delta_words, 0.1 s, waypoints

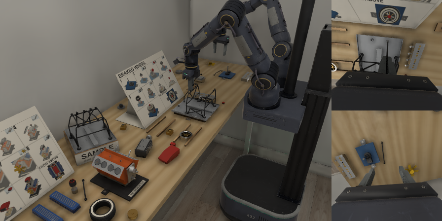R 362 606 1845, 0 100 0, -73 0 68, 70. L 119 636 1333, 0 100 0, 52 0 86, 3. Base. Camera 751, -1 50 87, 100 3 0

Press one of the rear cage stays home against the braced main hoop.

R right 0 tipaway 1 L down 15 ccw 1 close 3 B501499500
